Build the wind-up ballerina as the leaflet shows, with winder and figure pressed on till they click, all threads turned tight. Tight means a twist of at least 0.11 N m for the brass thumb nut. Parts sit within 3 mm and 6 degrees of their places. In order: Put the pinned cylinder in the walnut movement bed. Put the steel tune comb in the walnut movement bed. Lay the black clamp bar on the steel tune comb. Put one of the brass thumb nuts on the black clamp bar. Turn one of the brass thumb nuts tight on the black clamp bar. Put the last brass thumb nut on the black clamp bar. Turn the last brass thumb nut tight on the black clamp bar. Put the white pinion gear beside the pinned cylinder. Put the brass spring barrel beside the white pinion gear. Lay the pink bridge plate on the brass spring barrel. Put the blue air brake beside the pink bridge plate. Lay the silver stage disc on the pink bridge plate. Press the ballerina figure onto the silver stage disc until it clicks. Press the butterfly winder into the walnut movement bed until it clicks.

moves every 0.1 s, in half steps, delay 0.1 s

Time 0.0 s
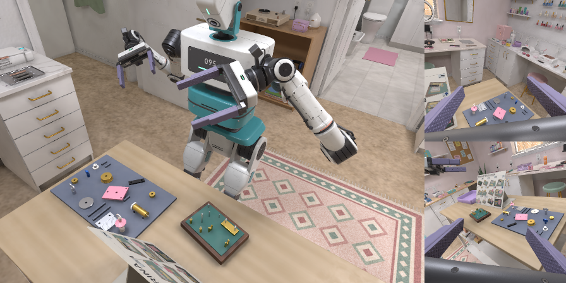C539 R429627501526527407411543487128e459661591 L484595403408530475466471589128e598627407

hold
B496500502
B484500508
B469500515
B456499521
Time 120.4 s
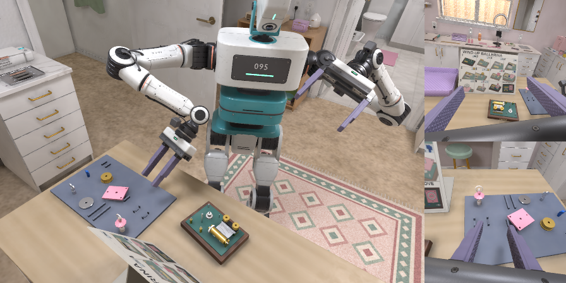C539 R448668407438564455441500581050e425594465 L571595402432530433427471561128e669627461

R396506547501536502500
R398506547500536500500
R404506546500536500500
R415506540500532500500
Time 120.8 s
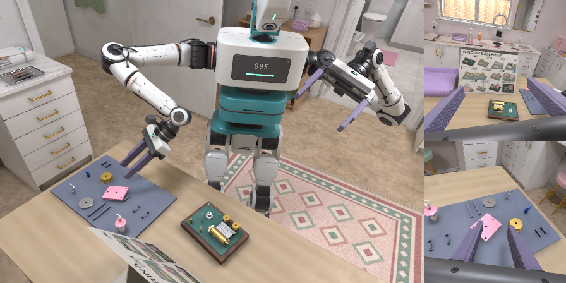C539 R426670417428564473465500594050e417596477 L571595402432530433427471561128e669627461

R436508529500522500500
R456510519501514502500
R477512511501508502500
R491514506
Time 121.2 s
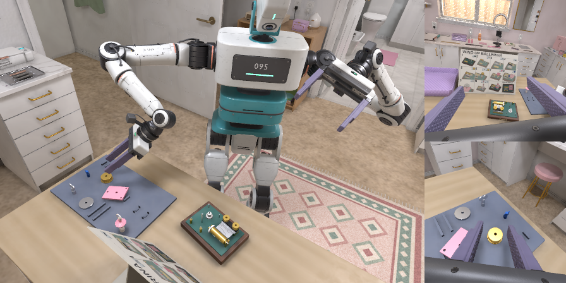C539 R413672423425564485480500598050e415598482 L571595402432530433427471561128e669627461

R498512501500502500500
R500508500
R502504499
hold
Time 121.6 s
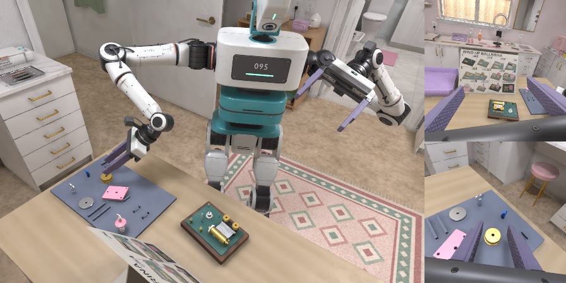C539 R412674424425564486481500598050e415599482 L571595402432530433427471561128e669627461

hold
hold
R492514497e501500497
R485530495e503502492
R483536496e499514498
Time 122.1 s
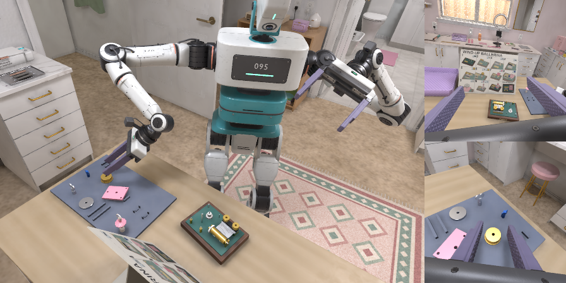C539 R412675423425564486481500598050e415599481 L571595402432530433427471561128e669627461

R488534496e499522498
R493528498
R497520499
R500514500500498500500
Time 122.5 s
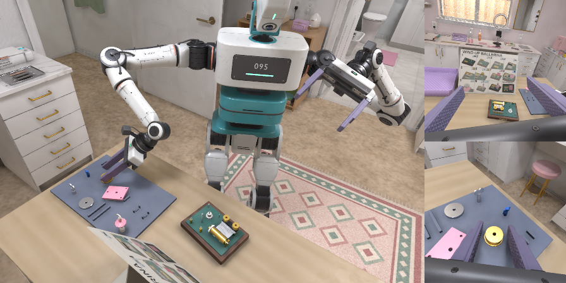C539 R409683423425564486481500598050e416602480 L571595402432530433427471561128e669627461

R501510502
hold
hold
hold
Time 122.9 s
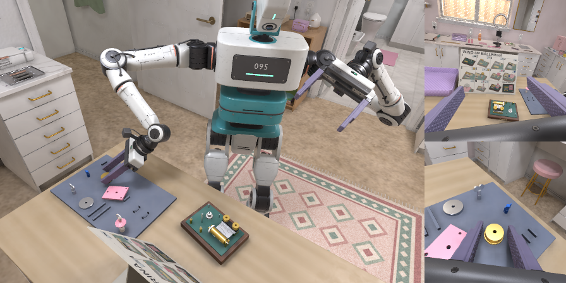C539 R409685423425564485480500598050e416603480 L571595402432530433427471561128e669627461

R499500498500500500494
hold
R500500500
hold
R500500500500500500494
